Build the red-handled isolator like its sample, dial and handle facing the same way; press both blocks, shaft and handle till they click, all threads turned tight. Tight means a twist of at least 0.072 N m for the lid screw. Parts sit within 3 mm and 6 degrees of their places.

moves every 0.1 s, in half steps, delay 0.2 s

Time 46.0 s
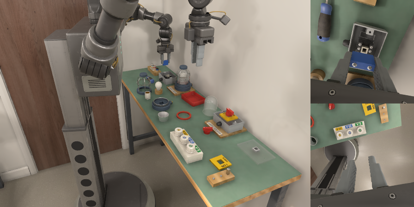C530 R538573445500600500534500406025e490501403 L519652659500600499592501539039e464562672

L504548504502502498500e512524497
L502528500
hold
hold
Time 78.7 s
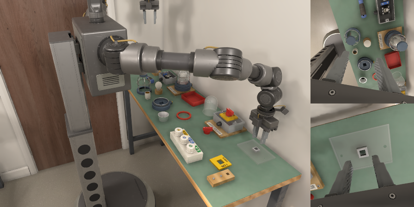C530 R614666456500600500537500407037e560570437 L494574627500600500600500492048e434504646

R500544500
R500542500
R500536498
R500526500
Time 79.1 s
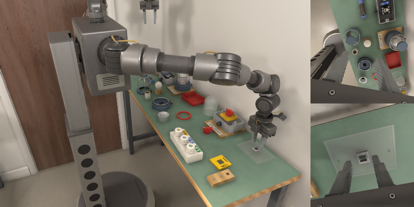C530 R614675456500600500537500407037e561576439 L494574627500600500600500492048e434504646

R498518500
R500510500
hold
R500500500
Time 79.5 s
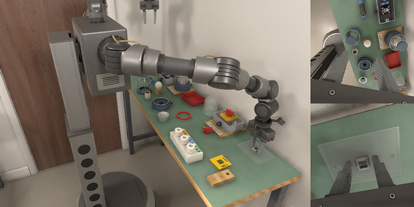C530 R614680455500600500537500407037e561580441 L494574627500600500600500492048e434504646

hold
hold
R500500500500500500481
hold
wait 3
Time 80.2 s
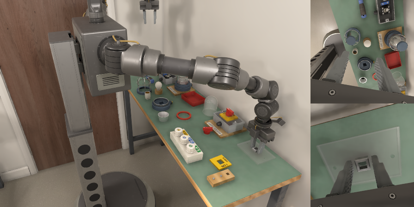C530 R614680455500600500537500407027e561580441 L494574627500600500600500492048e434504646

hold
R498484500
R498458500
R498430502500492498500
R495406506500480498500
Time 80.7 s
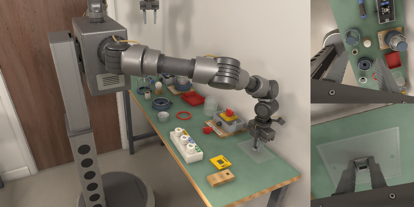C530 R614678455500600500537500407023e561580440 L494575627500600500600500492048e434504646

R486394519500464500500
R470396539500448502500
R453406564500436502500
R439420584500432500500
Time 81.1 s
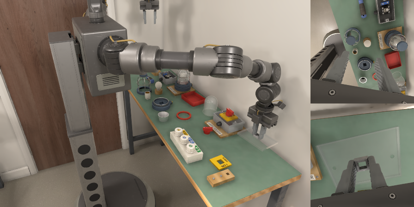C530 R612659458501600500553500415023e560568435 L494574627500600500600500492048e434504646

R428434597500428500500
R421446604500426502500e499446530
R421456608500428502500e502448542
R420460612500428502500e503454553
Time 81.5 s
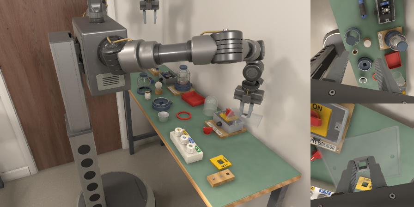C530 R599644475501600500587499451023e558555433 L494574627500600500600500492048e434504646

R418460612500426500500e504462559
R419462608500428502500e503464569
R425464601500434502500e501464568
R435468588500442502500e497468566
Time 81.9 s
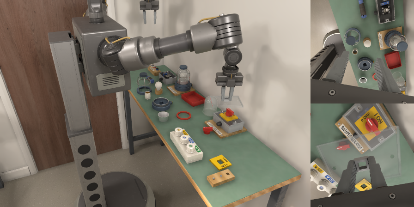C530 R582635497501600500600499500023e558545443 L494574627500600500600500492048e434504646

R448474571500454500500e496474554
R460482552500466500500e496480542
R476488534502478500500
R491494513
